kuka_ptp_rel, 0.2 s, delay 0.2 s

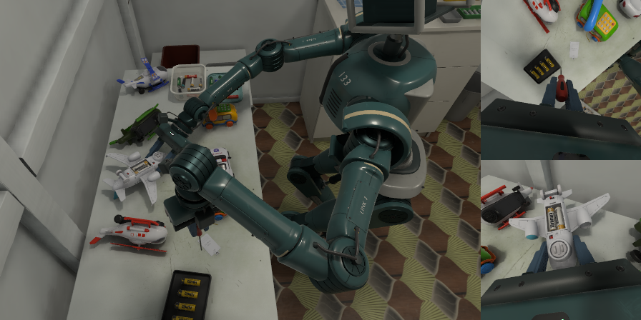R joints 79 -12 -101 43 -89 19 -8, 622 230 794, 47 70 -53, 86 -51 8, 46. L joints 95 83 -68 97 -88 114 -31, 377 490 973, 5 2 -100, -71 -71 -5, 17. Torso joints 258. Base. Camera 216 783 1614, 15 -60 -79, -97 -24 0

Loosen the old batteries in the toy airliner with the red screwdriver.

R: PTP_REL {A1 0.01, A2 0.01, A3 -0.02, A4 0.04, A5 -0.04, A6 -0.01, A7 0.06}
R: GRIP(36.8)
L: PTP_REL {A1 -0.15, A2 -8.40, A3 -0.44, A4 -3.82, A5 -3.13, A6 -1.00, A7 6.39}
L: GRIP(8.3)
